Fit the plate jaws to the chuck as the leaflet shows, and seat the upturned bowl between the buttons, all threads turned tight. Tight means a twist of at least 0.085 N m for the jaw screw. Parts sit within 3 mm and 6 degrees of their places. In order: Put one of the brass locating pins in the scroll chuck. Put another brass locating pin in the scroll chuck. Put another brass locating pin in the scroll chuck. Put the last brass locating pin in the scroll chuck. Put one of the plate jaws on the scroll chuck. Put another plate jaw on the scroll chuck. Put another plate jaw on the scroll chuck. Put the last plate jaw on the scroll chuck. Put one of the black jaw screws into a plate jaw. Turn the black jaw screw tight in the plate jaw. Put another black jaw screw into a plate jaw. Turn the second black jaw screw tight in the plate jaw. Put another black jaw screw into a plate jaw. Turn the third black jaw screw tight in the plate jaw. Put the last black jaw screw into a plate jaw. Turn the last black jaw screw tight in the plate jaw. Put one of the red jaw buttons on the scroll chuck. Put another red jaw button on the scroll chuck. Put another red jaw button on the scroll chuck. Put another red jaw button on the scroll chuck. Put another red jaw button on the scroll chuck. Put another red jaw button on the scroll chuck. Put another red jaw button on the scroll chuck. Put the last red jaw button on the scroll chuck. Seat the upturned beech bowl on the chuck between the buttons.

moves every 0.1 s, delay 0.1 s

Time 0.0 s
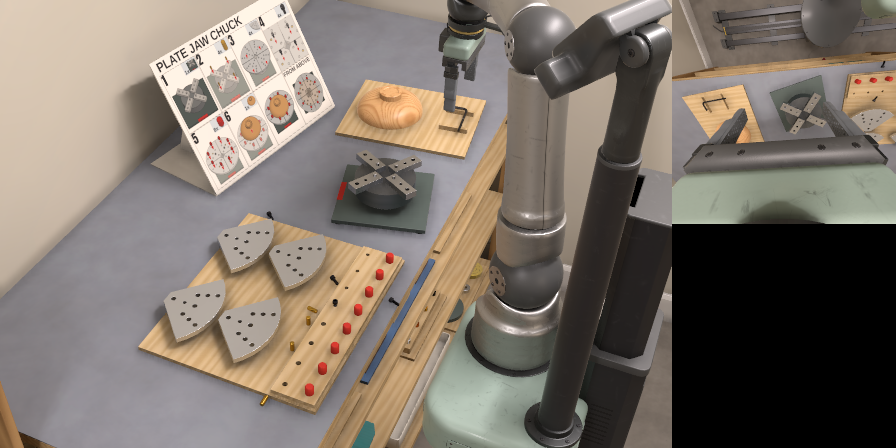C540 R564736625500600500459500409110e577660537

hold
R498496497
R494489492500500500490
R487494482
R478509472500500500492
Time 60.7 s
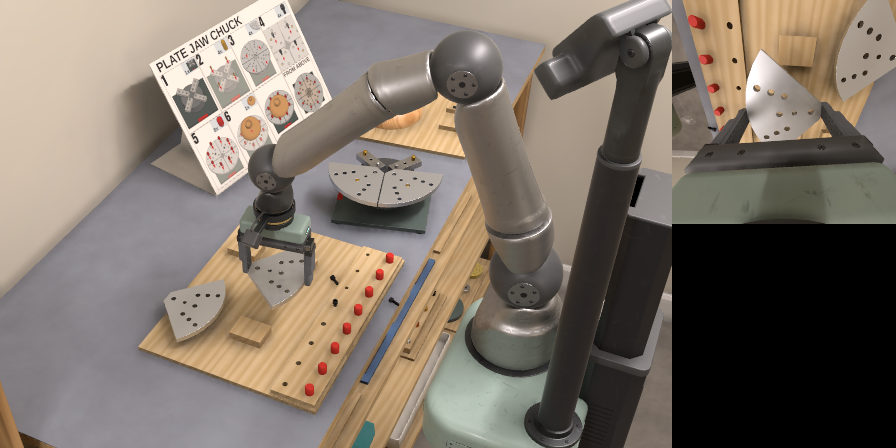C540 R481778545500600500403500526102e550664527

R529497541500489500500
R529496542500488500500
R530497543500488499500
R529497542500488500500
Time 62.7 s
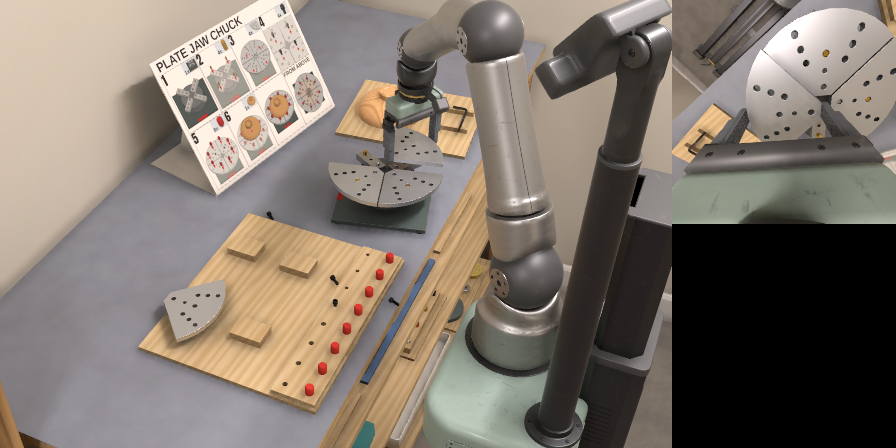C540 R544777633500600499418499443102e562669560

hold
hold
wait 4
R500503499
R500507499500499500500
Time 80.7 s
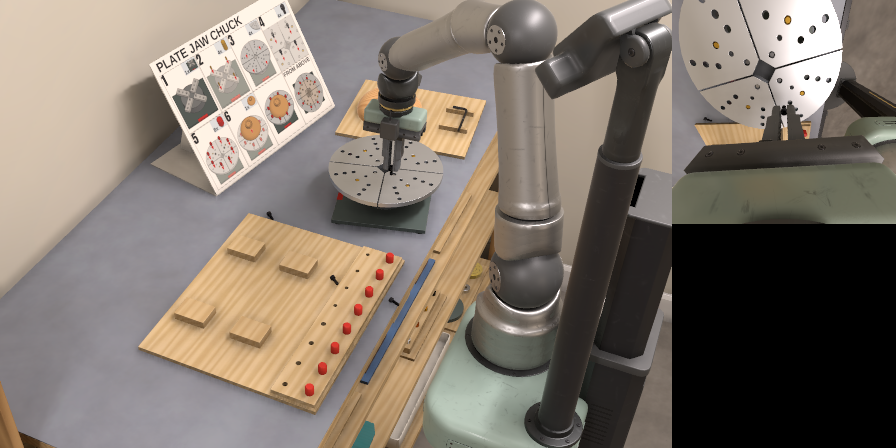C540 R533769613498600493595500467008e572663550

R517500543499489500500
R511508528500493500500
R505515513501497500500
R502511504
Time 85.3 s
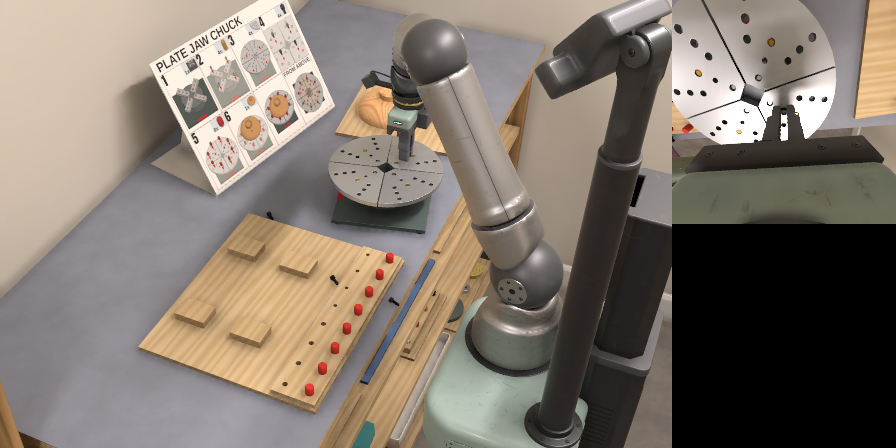C540 R541778631500600500559500581008e540674553

R499502500500549500500
R499502500500531500500
hold
R499502500500502500500
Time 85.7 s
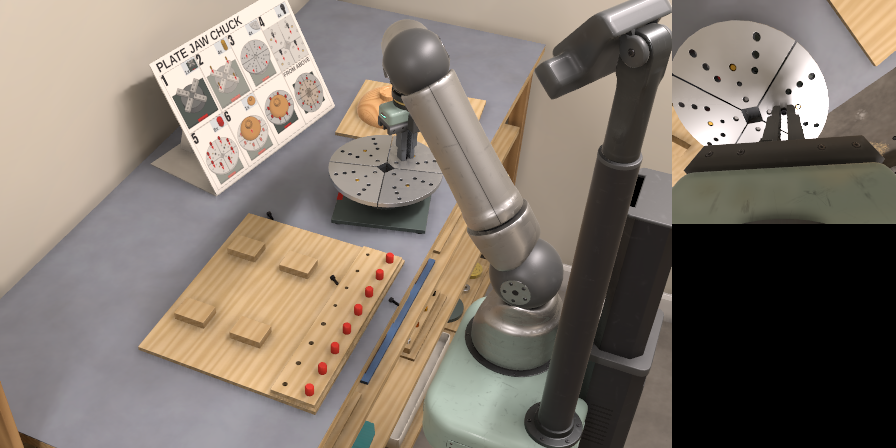C540 R541778631500600500589500545008e535676552

hold
R499502500500499500510
R499502500500493500508
R500501500500485500500
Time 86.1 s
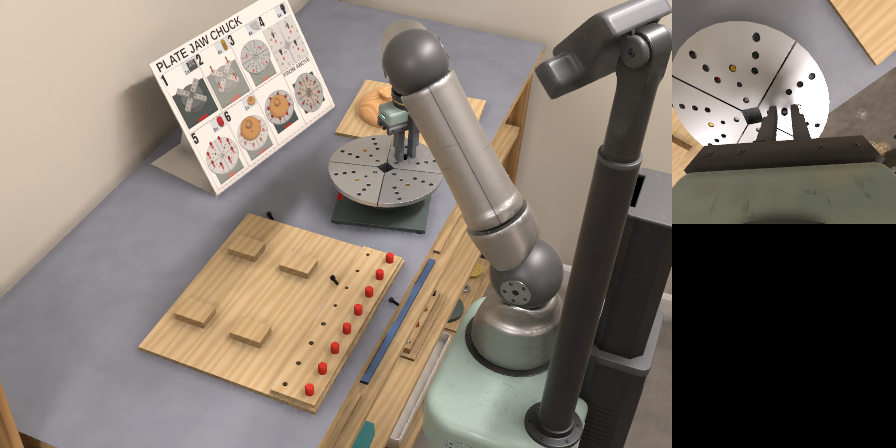C540 R540779631500600500588500547018e535676552

R500500500500470500500
R500500500500455500500
R500499500500449500500
R500499500500448500500
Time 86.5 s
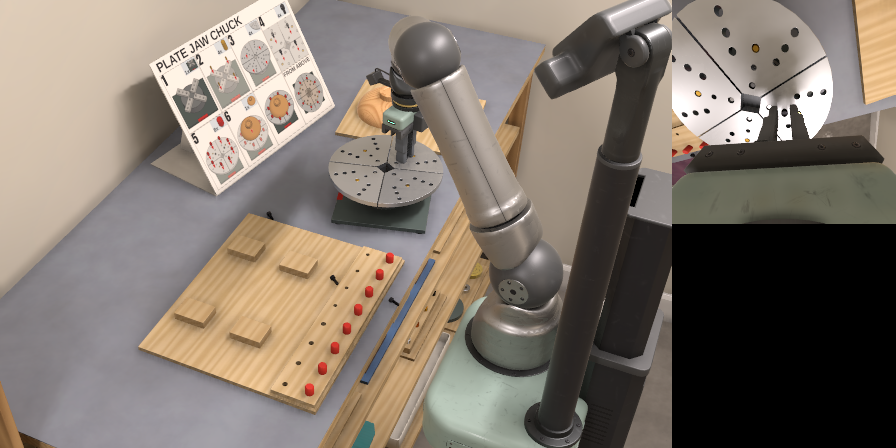C540 R540779631500600500552500585016e539674553

R500500500500448500500
R500500500500449500500
R500500500499449500500
R500500500499448500500
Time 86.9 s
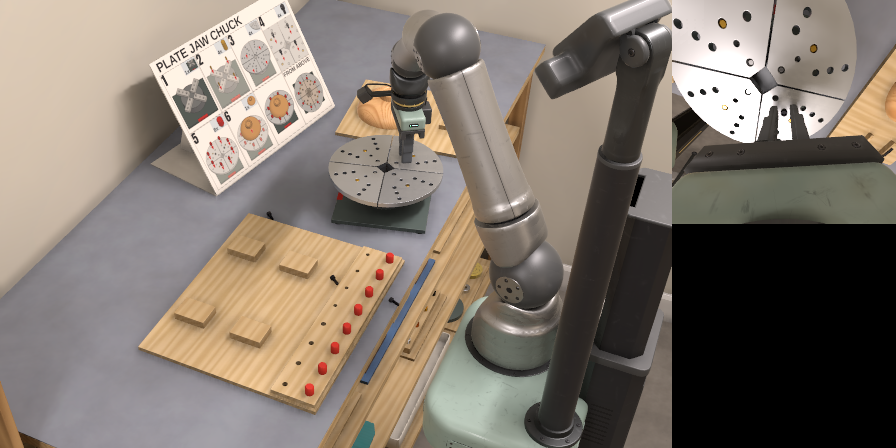C540 R540779631500600500467500594016e548671555

R500500500500448500500
R500500500500449500500
R500500500500449500500
R500500500500448500500
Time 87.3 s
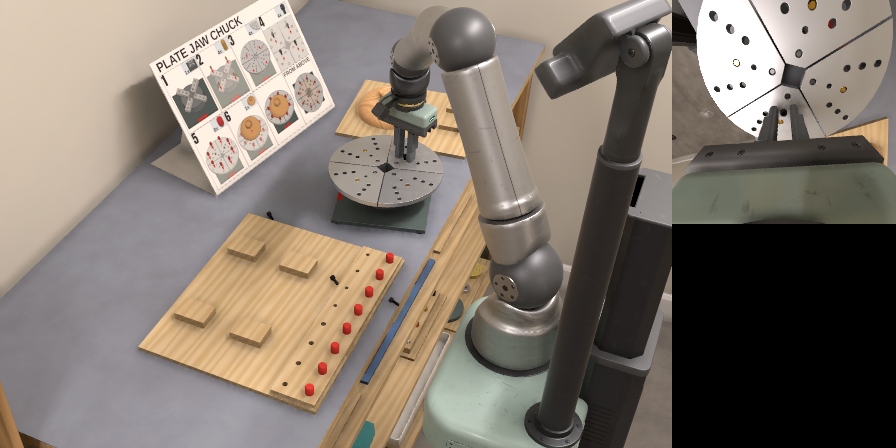C540 R540779631500600500414500551016e552670557

R500500500499448500500
R500500500499448500500
R500500500500448500500
R500500500500449500500
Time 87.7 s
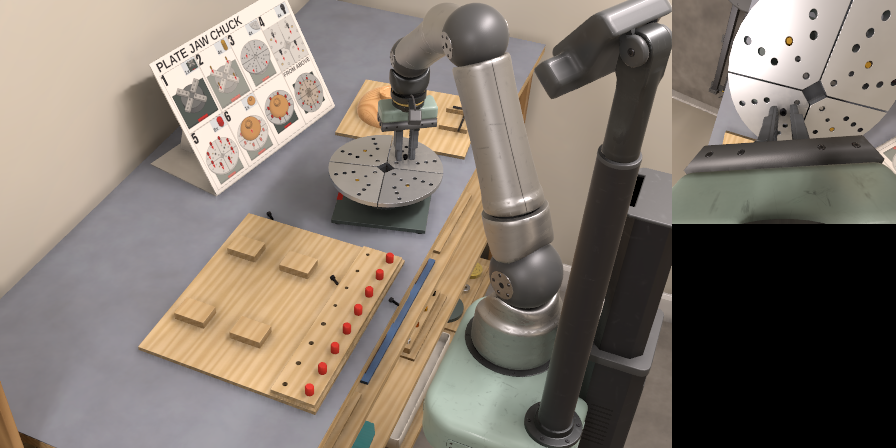C540 R540779632500600500403500474016e557669558

R500500500500449500500
R500500500500448500500
R500500500500448500500
R500501500500448500500
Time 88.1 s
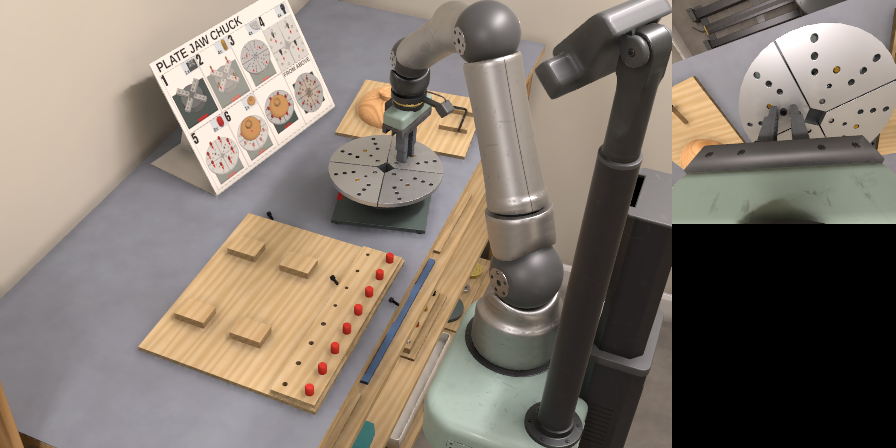C540 R540779631500600500459500409016e562669560

R500500500500449500500
R500500500500449500500
R500500500500448500500
R500500500500448500500
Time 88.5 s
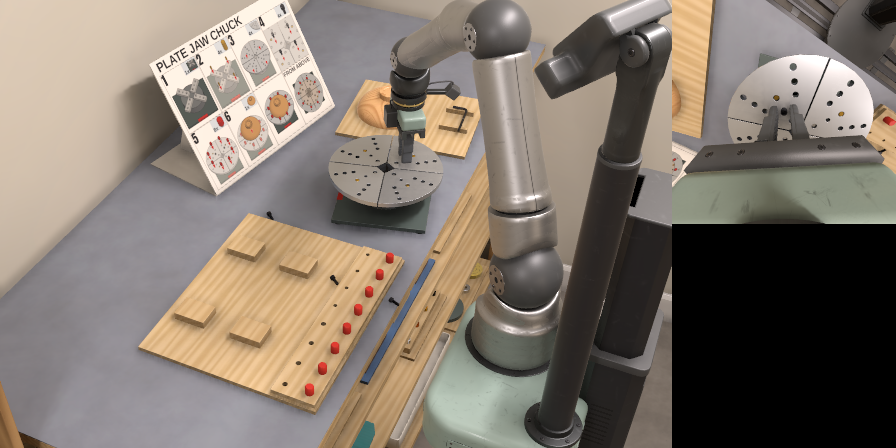C540 R540779631500600500536500407016e567668561

R500500500500448500500
R500500500500448500500
R500500500500448500500
R500500500500452500500
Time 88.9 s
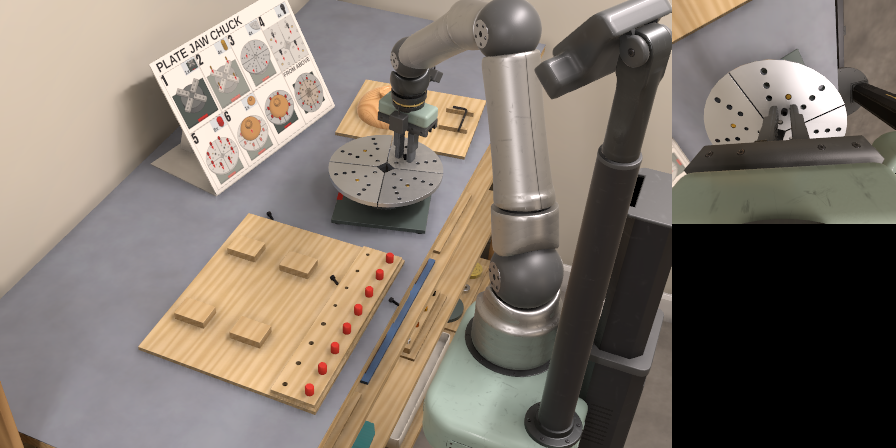C540 R540779631500600500592500461016e571669563

R500500500500470500500
hold
hold
R500500500500500500484
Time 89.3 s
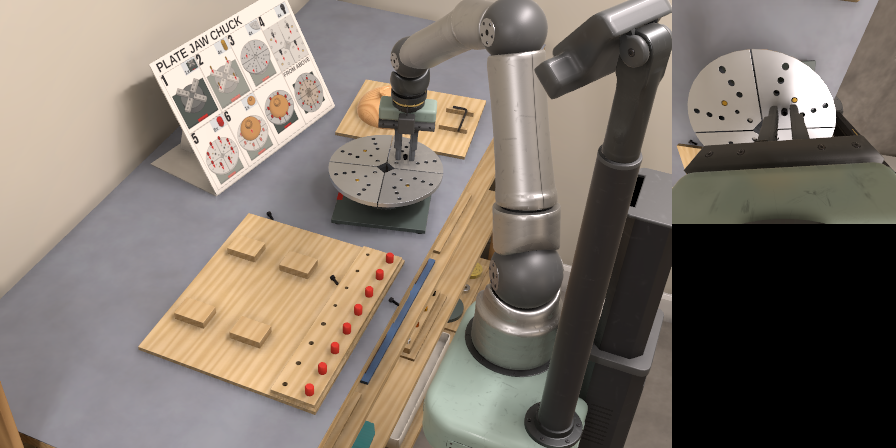C540 R540779631500600500599500487016e572669564

hold
hold
hold
R499500501500504500500
R499500500500523500500
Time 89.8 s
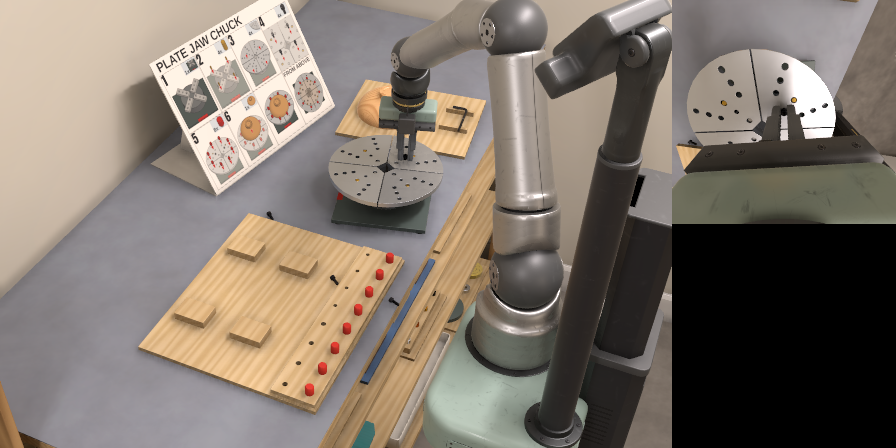C540 R540779631500600500599500487009e572669563

R499500500500543500500
R499500500500552500500
R499500500500553500500
R500500500500553500500
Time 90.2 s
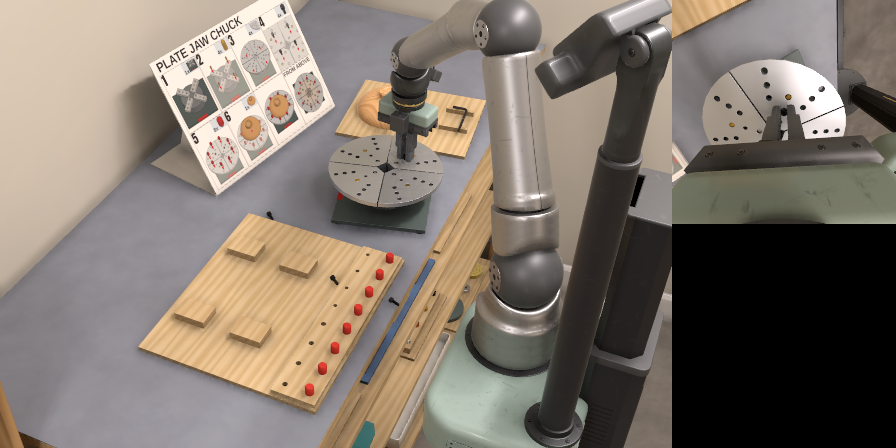C540 R540779631500600500578500438009e569669563

R500500500500553500500
R500500500500553500500
R500500500500553500500
R500500500500553500500
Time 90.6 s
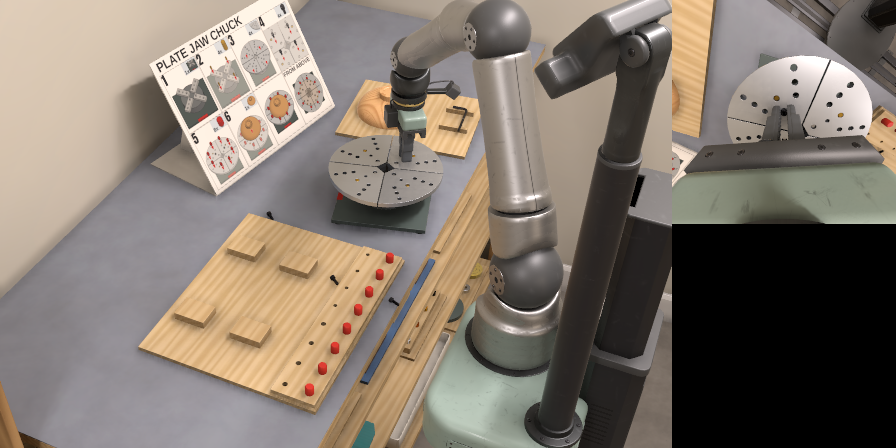C540 R540779631500600500509500400009e565669561

R500500500500553500500
R500500500500553500500
R500500500500553500500
R499500500500553500500
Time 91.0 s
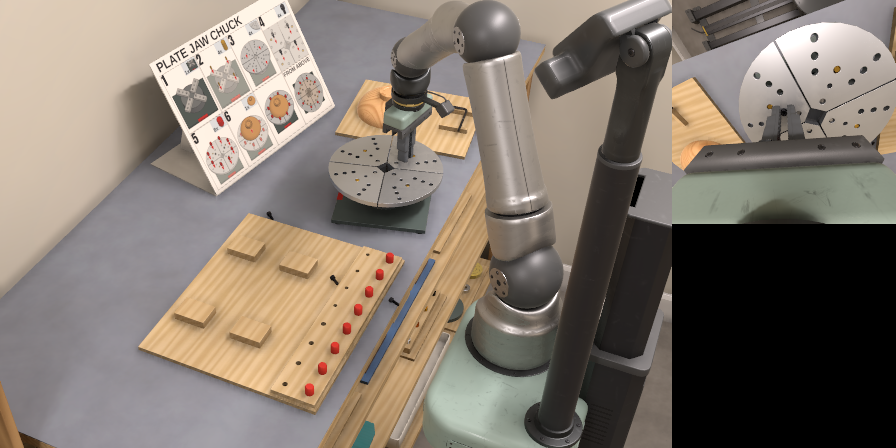C540 R540779632500600500433500425009e561669560

R499500500500553500500
R499500500500553500500
R499500500500553500500
R499500500500552500500
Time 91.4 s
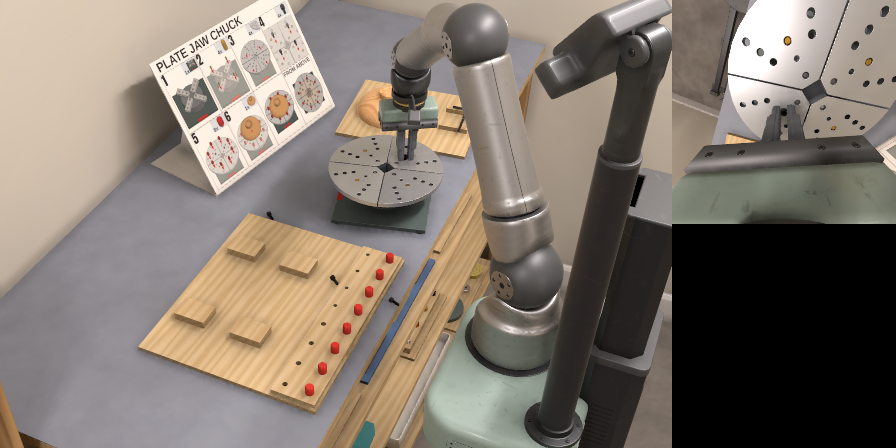C540 R541779632500600500400500497009e556669558

R499500500500553500500
R499500500500553500500
R499500500500553500500
R499500500500553500500
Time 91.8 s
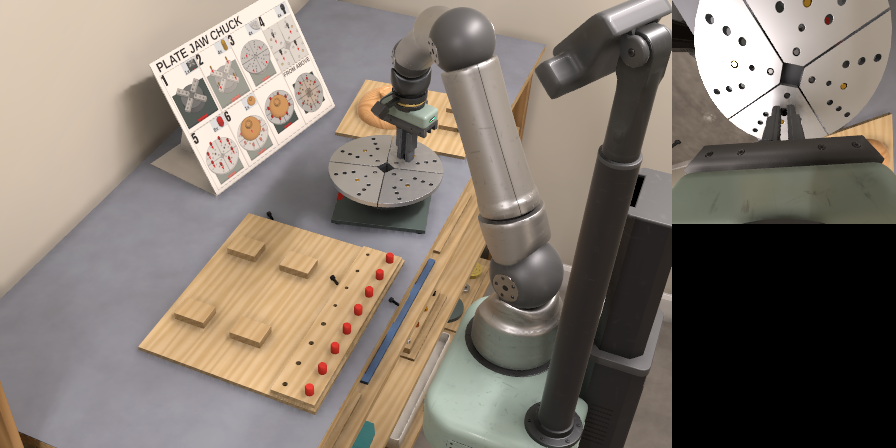C540 R541779632500600500429500570009e551670557

R499500500500553500500
R499500500500553500500
R499500500500552500500
R499500500500552500500
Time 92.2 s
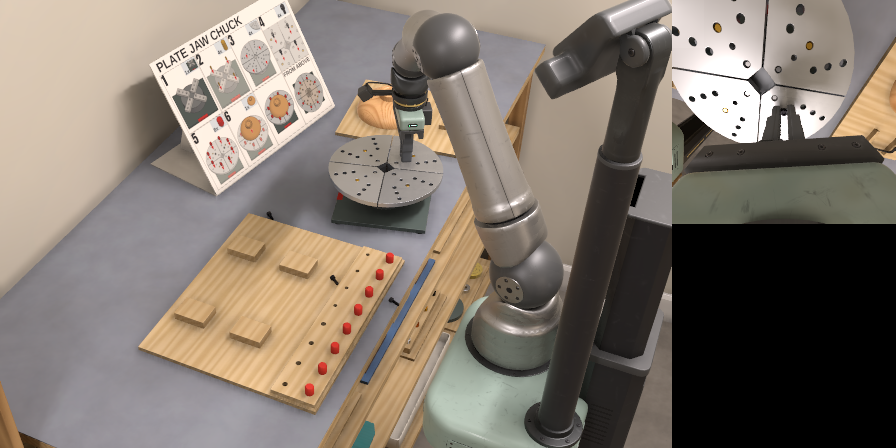C540 R541779631500600500502500600009e545672555

R499500500500553500500
R499500500500553500500
R499500500500549500500
R499500500500530500500
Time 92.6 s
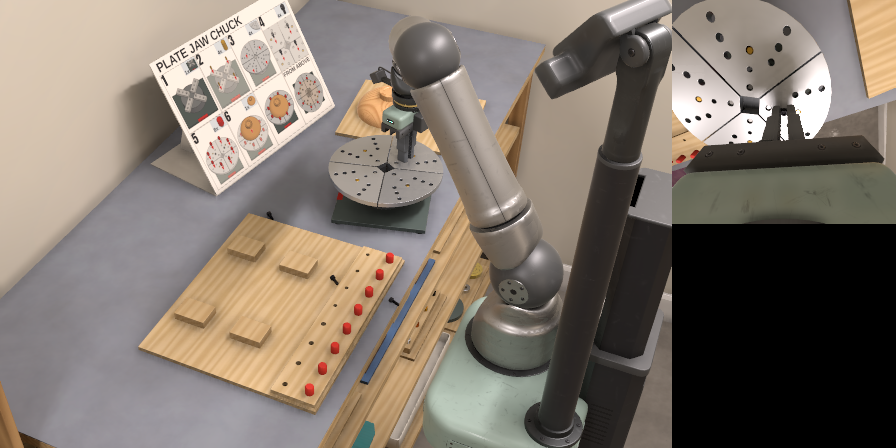C540 R541779631500600500580500560009e536676552

R499500500500510500500
R499500500500502500500
hold
hold
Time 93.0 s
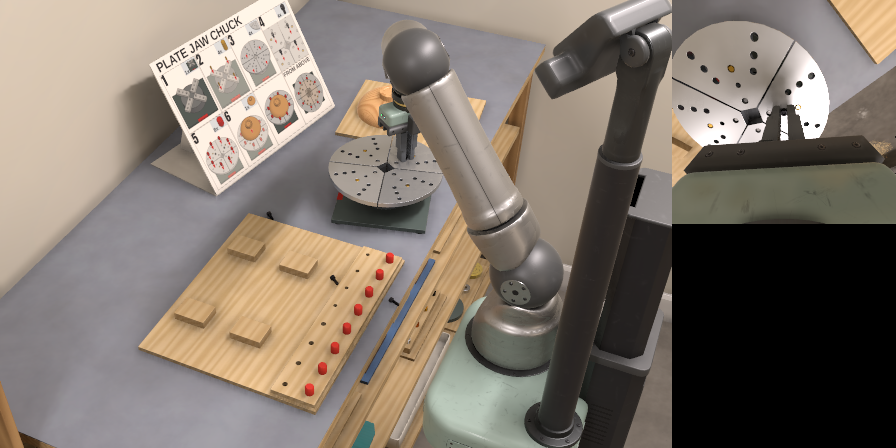C540 R541779631500600500590500544009e535676552

R499500500500492500510
R499500500500483500508
R500500500500468500500
R501500500500455500500
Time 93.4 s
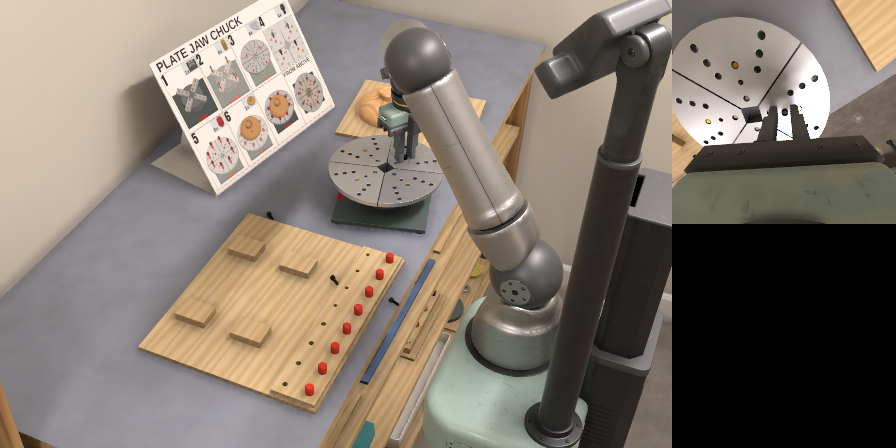C540 R540779631500600500584500555017e536676552

R500500500500449500500
R500500500500448500500
R500500500500448500500
R500500500500448500500
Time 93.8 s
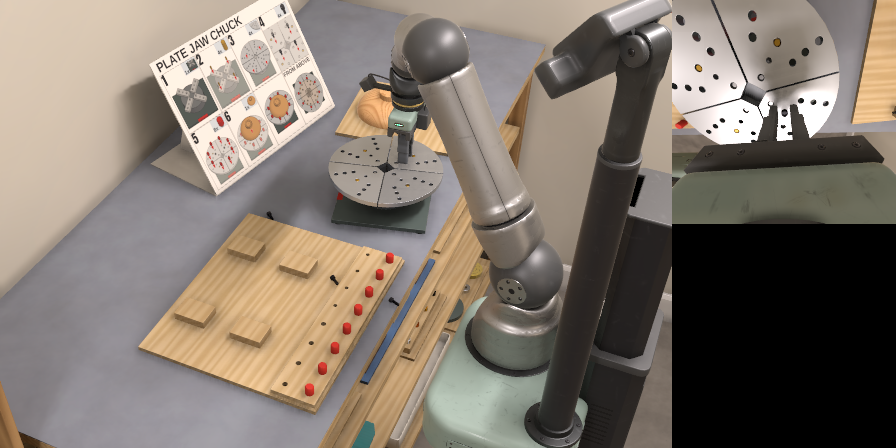C540 R540779631500600500525500597017e543673554

R500500500500448500500
R500499500500448500500
R500500500499449500500
R500500500499449500500
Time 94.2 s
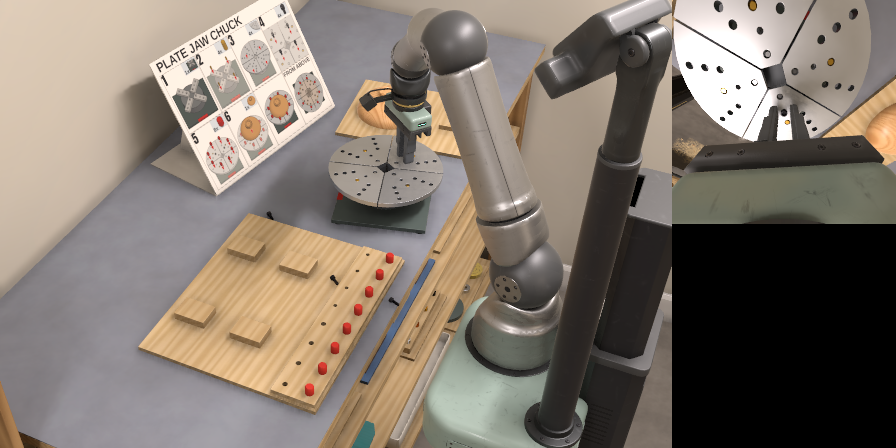C540 R540779631500600500440500580017e551670556

R500500501500448500500
R500500500500448500500
R500500500500449500500
R500500500500449500500
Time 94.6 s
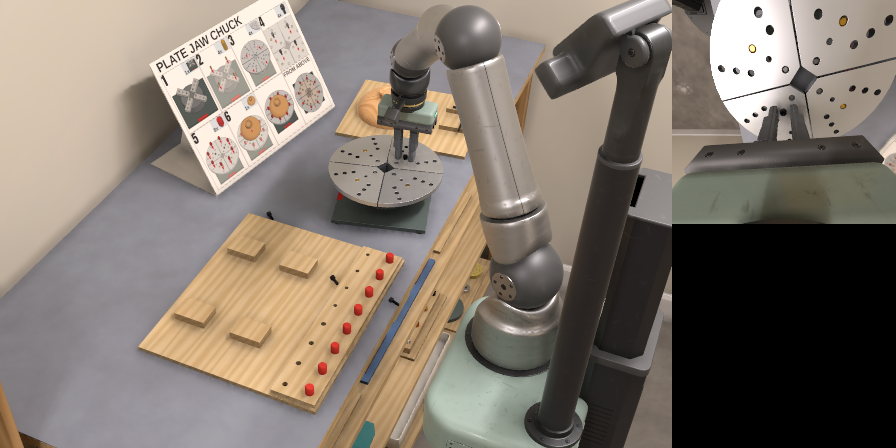C540 R540779632500600500403500523017e555670558

R500500500500448500500
R500500500500448500500
R500500500500448500500
R500500500499449500500
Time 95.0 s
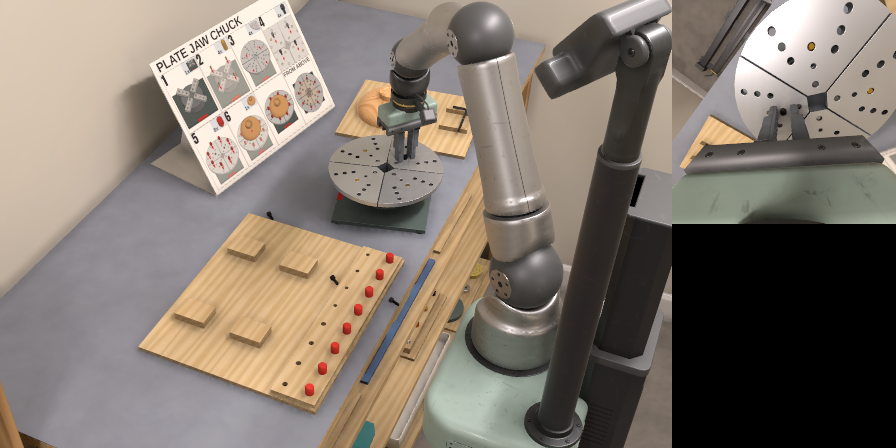C540 R540779632500600500415500447017e559669559

R500500500500449500500
R500500500500448500500
R500500500500448500500
R500500500500448500500
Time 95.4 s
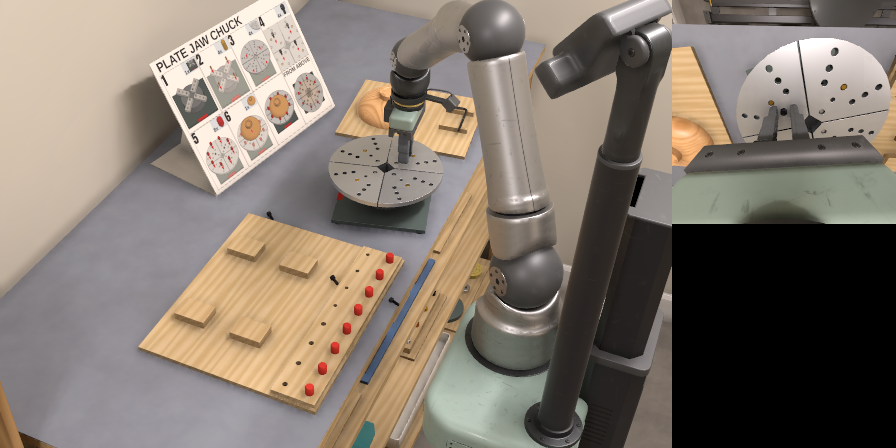C540 R540779631500600500478500402017e564669561

R500500500500448500500
R500499500500449500500
R500500500500449500500
R500500500500448500500
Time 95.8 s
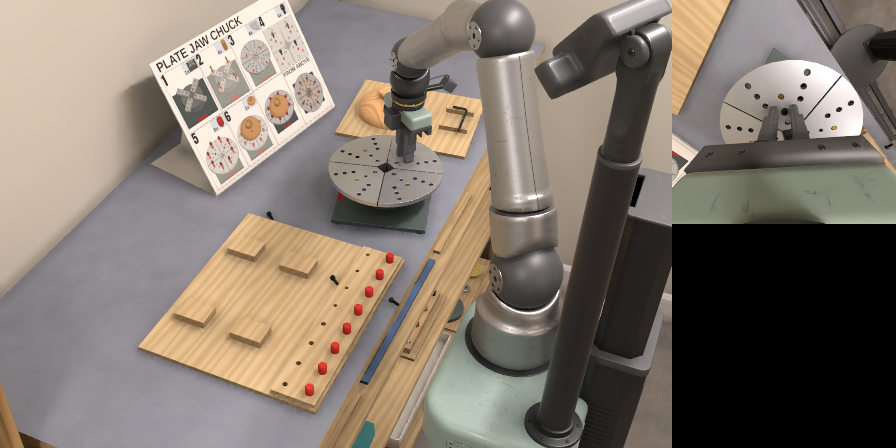C540 R540779632500600500554500416017e568669562

R500500500500448500500
R500500500500452500500
R501500500500470500500
hold
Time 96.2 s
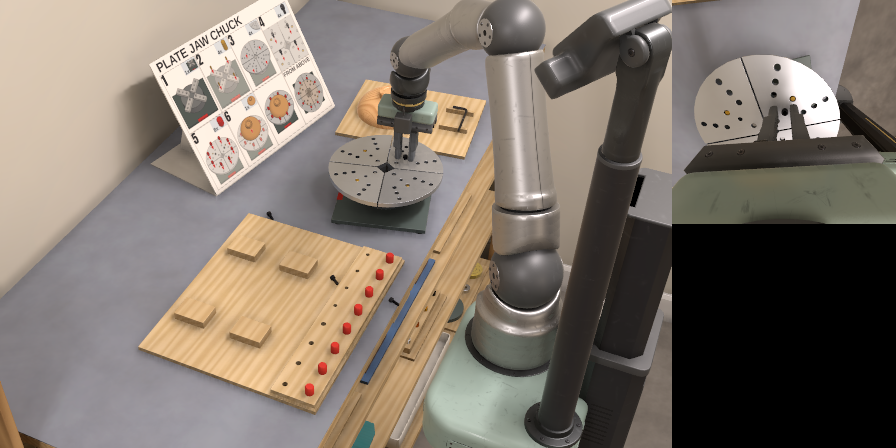C540 R540779631500600500597500478017e572669564

hold
R500500500500500500483
hold
hold
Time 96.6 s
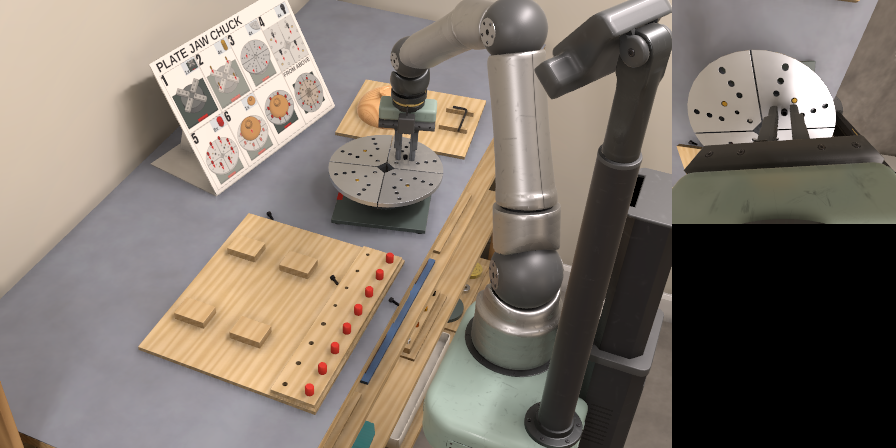C540 R540779632500600500599500487015e572669564

hold
R499500500500504500500
R499500500500523500500
R499500500500543500500
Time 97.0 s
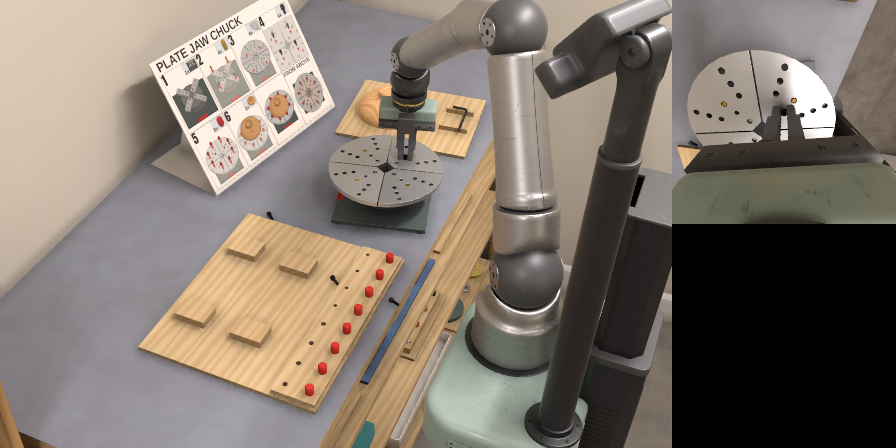C540 R541779632500600500599500484009e572669564

R499500500500551500500
R499500500500553500500
R499500500500553500500
R499500500500553500500
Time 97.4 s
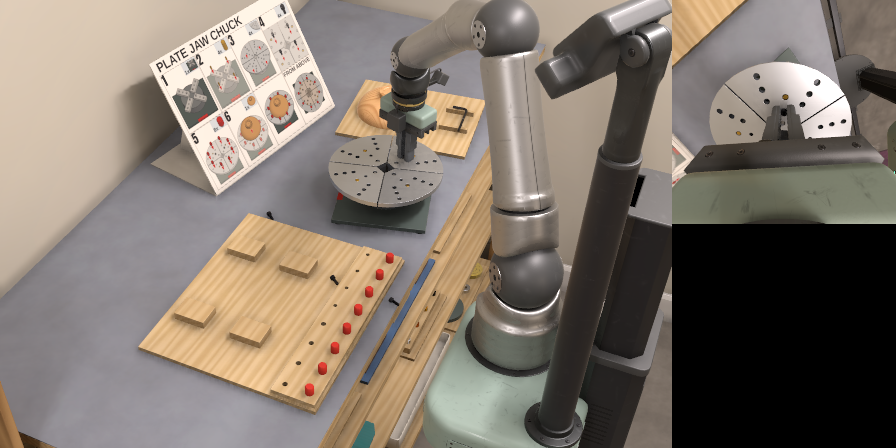C540 R541779632500600500564500423009e568669562

R499500500500553500500
R499500500501553500500
R499500500501553500500
R499500500500553500500
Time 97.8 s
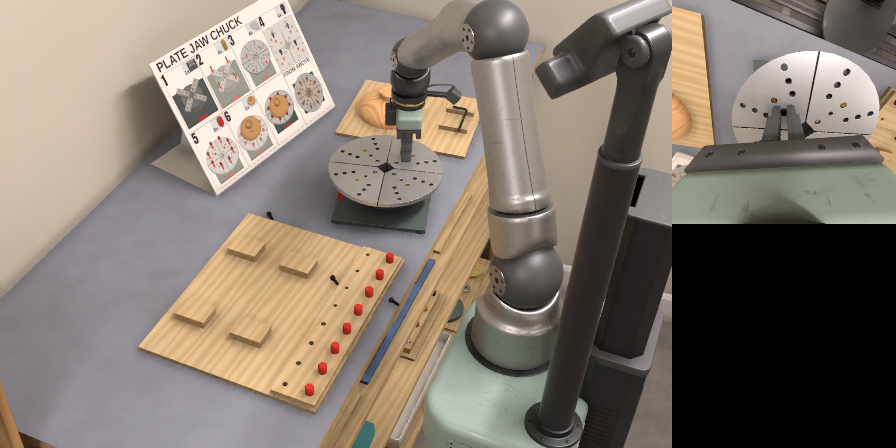C540 R541779631500600500489500401009e564669561

R499500500500553501500
R499500500500553501500
R499500500500553500500
R499500500500553500500
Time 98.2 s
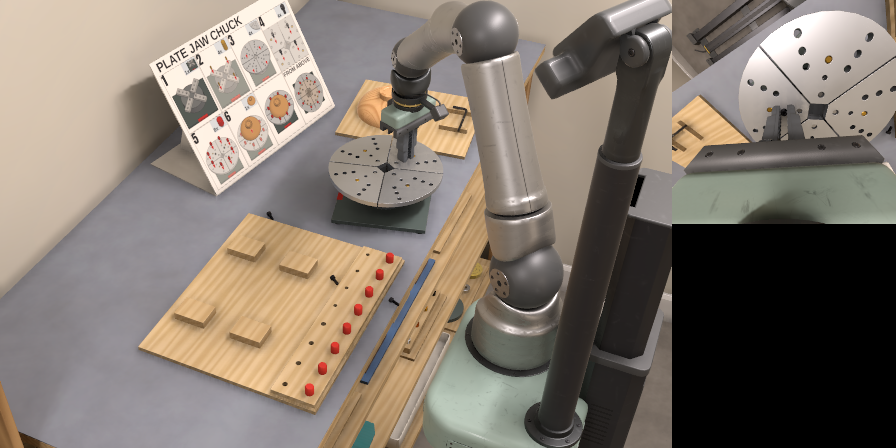C540 R541779631500600500420500440009e560669559

R499500500500553500500
R499500500500553500500
R499500500500553500500
R499500500500553500500
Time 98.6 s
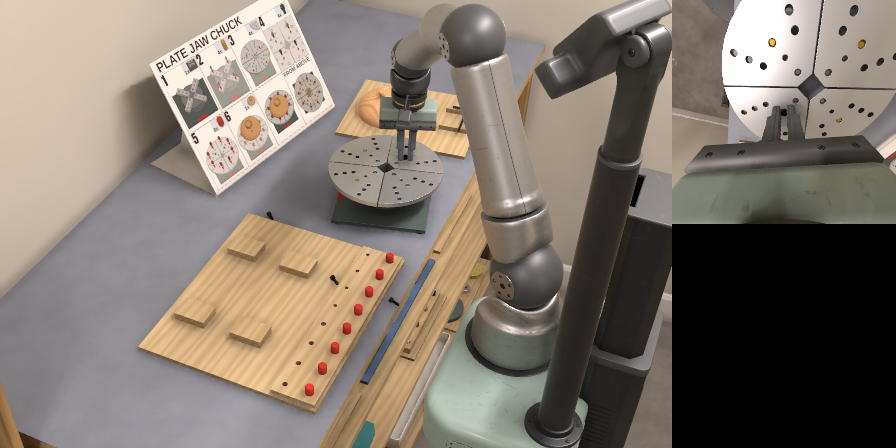C540 R541779631500600500401500517009e555669558

R499500500500553500500
R499500500500553500500
R500500500500553500500
R500500500500553500500
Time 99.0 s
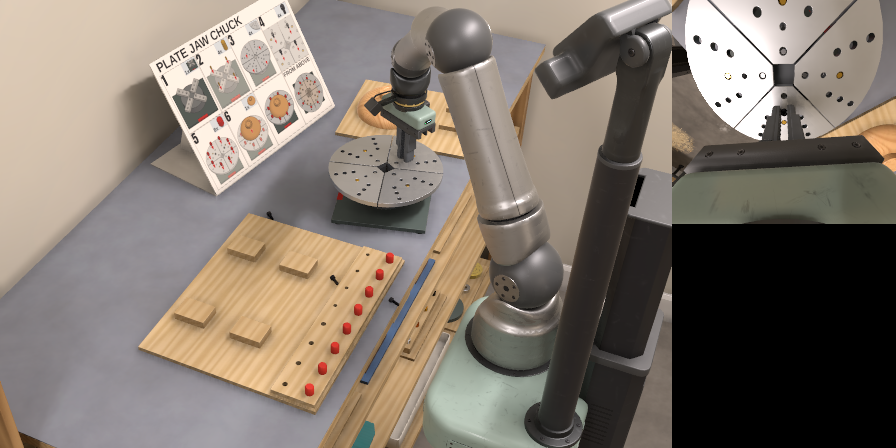C540 R540779631500600500445500583009e550671556

R500500500500553500500
R500500500500552500500
R500500500500553499500
R500500500500553499500
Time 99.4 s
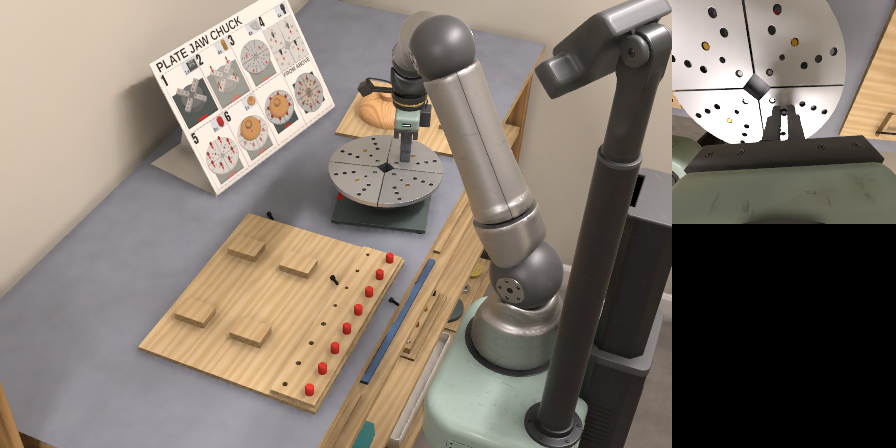C540 R540779632500600500522500598009e544673554

R499500500500553500500
R499500500500549500500
R499500500500530500500
hold
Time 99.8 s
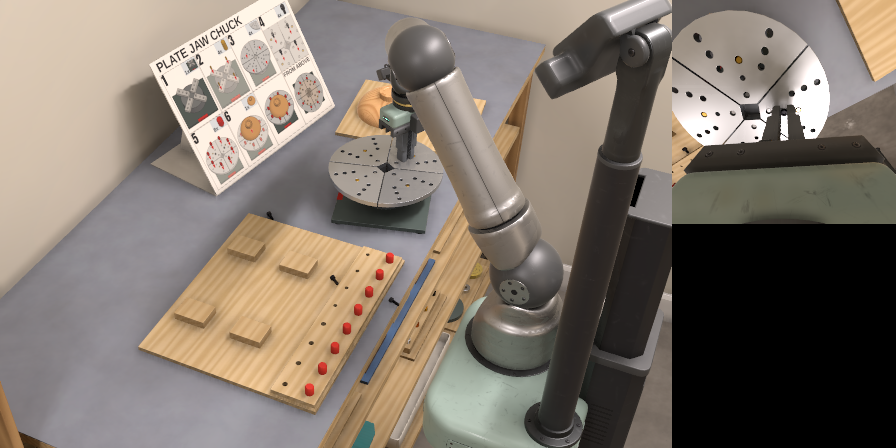C540 R541779632500600500585500553009e536676553

R499500500500501500500
hold
R499500500500498500510
R499500500500492500508
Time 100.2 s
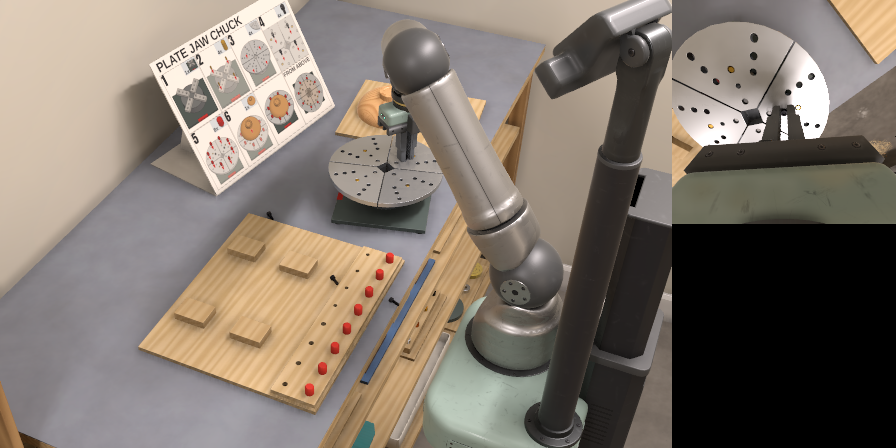C540 R541779632500600500590500544009e535676553

R500500500500484500500
R501500500500469500500
R501500500500455500500
R501500499500449500500
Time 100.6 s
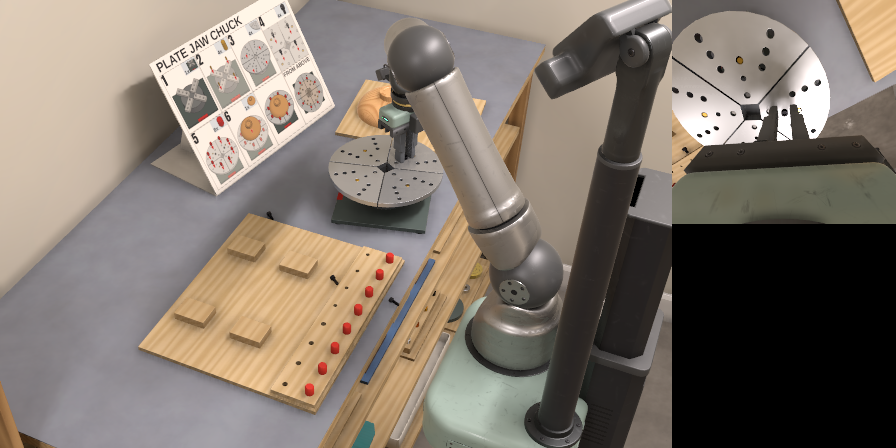C540 R540779632500600500574500567017e537675553

R500500500500449500500
R500500500500449500500
R500500500500448501500
R500500500500448501500
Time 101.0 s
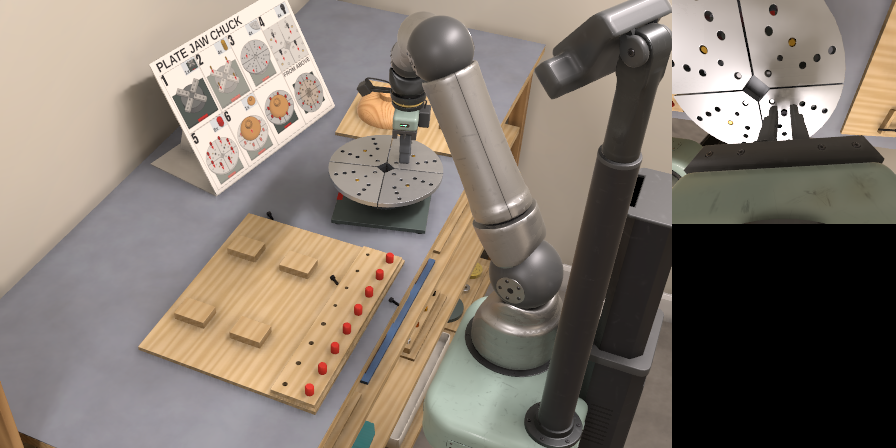C540 R540779632500600500506500600017e545672555

R500499500500448500500
R500500500500448500500
R500500500500449500500
R500500500500449500500
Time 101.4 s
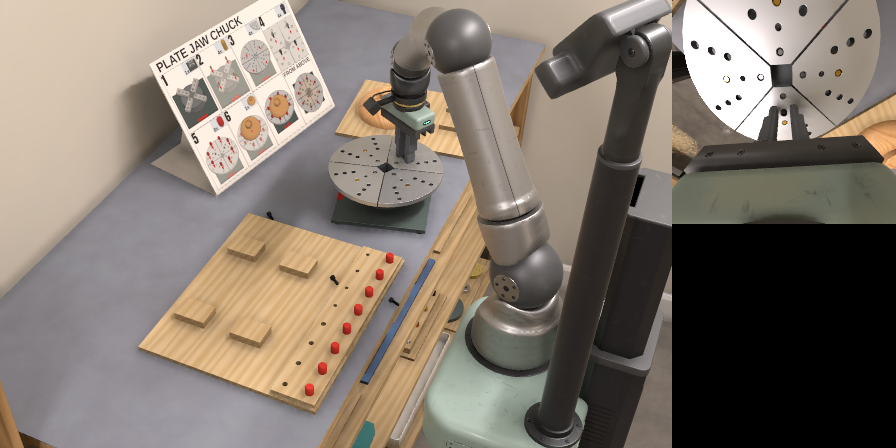C540 R540779631500600500426500567017e553670557

R500500500500448500500
R500500500500448500500
R500500500500449500500
R500499500500449500500
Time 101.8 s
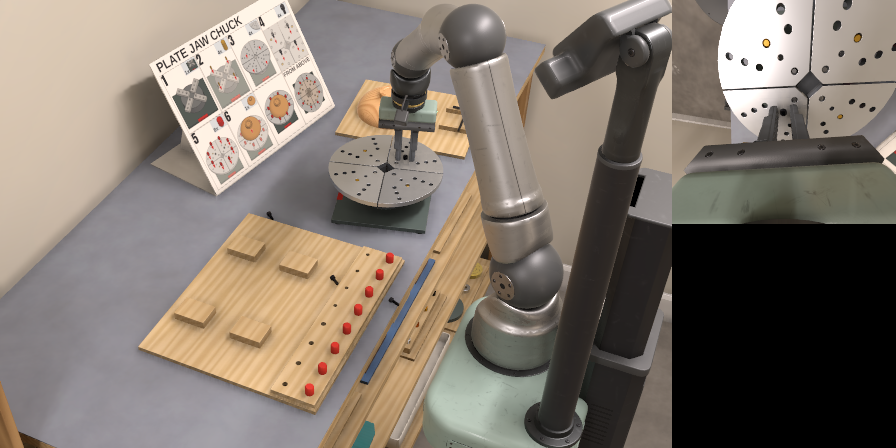C540 R540779631500600500400500494017e557669558

R500500500500448500500
R500500500500448500500
R500500500500448500500
R500500500500448500500
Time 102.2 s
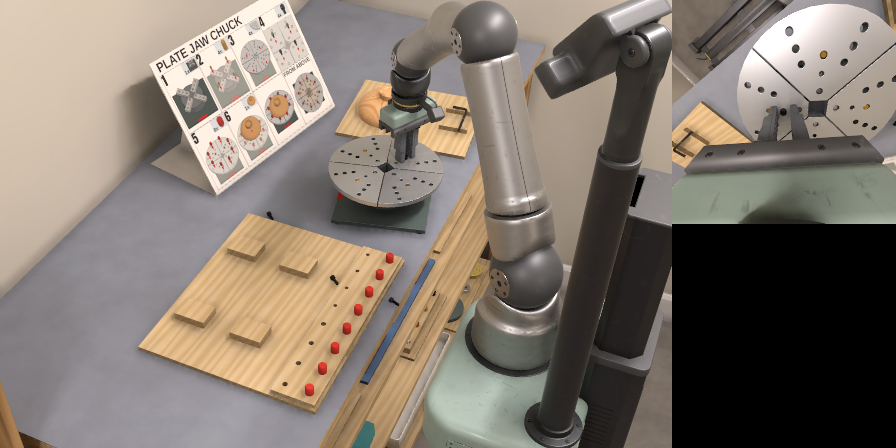C540 R540779631500600500427500432017e561669559

R500500500500448500500
R500500500500449500500
R500500500500449500500
R500500500500448500500
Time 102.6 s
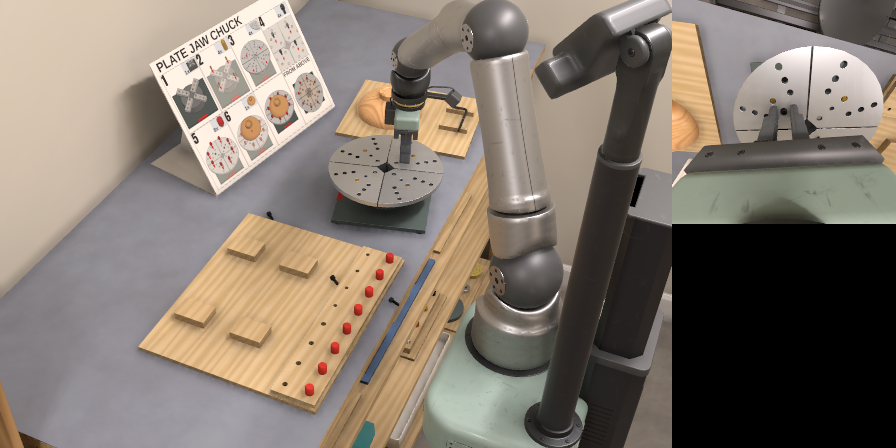C540 R540779631500600500507500400017e566669561

R500500500500448500500
R500500500500449500500
R500500500500449500500
R501500500500448500500
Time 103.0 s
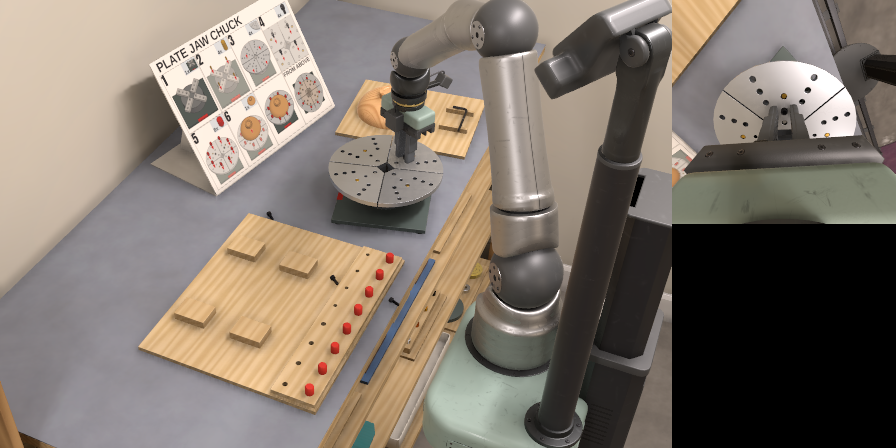C540 R540779631500600500570500428017e569669563

R500500500500452500500
R500500500500470500500
hold
hold
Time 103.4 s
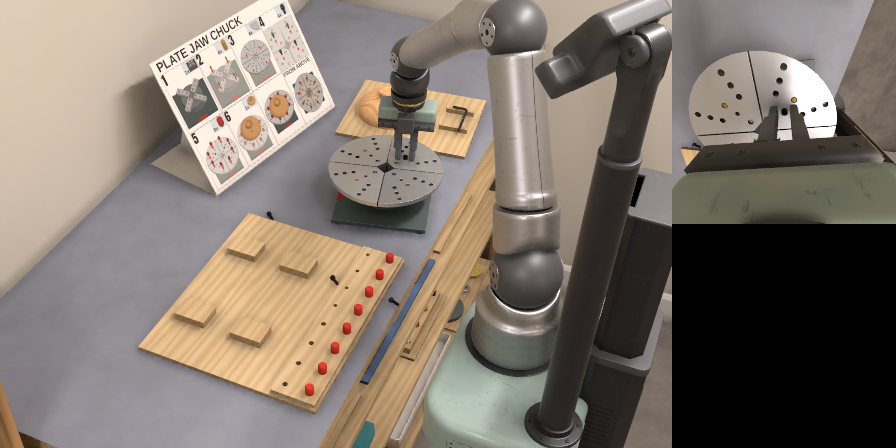C540 R540779631500600500599500487017e572669564

R500500500500501500483
hold
R500500500500500500500
hold
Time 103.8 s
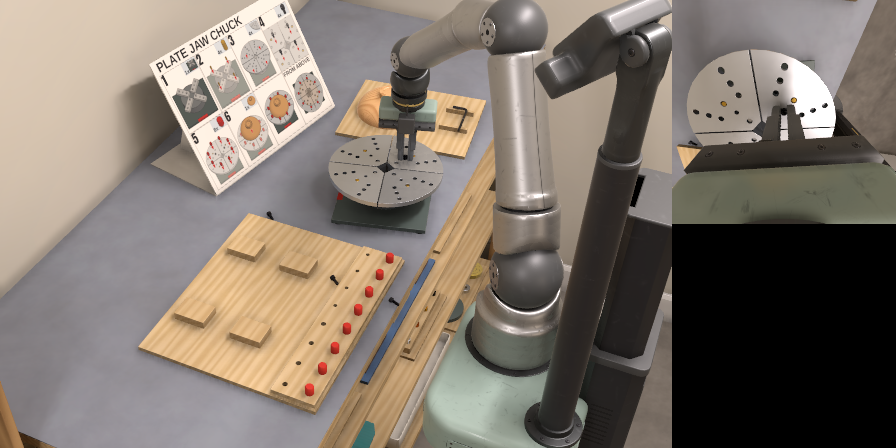C540 R541779631500600500599500486009e572669564

R499500500500504500500
R499500500500522500500
R499500500500542500500
R499500500501551500500
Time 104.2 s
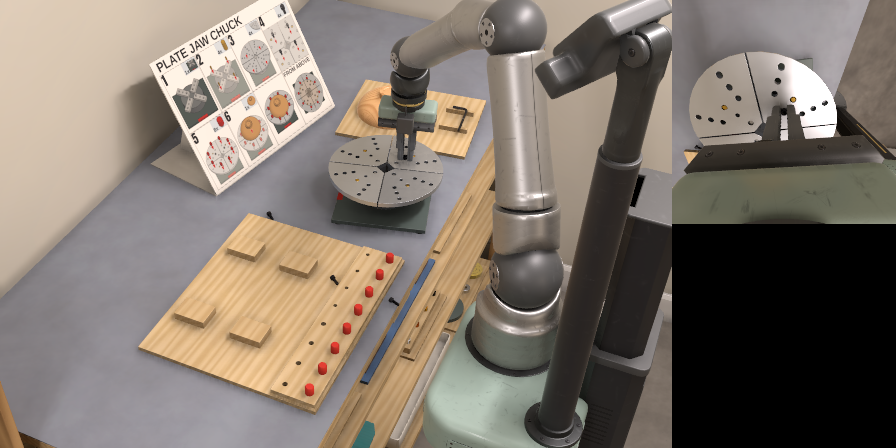C540 R541779631500600500596500472009e571669564

R499500500501553500500
R499500500500553500500
R499500500500554501500
R499500500500553501500
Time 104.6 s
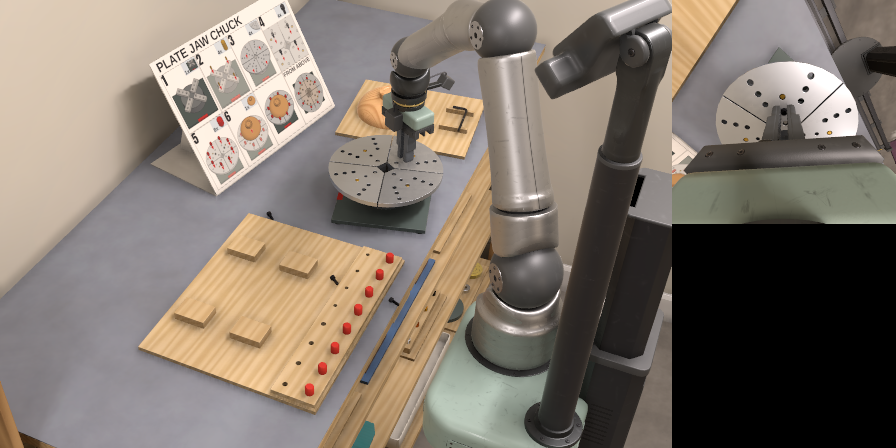C540 R541779631500600500547500412009e567669562

R499500500500553500500
R499500500500553500500
R499500500500553500500
R499500500500553500500
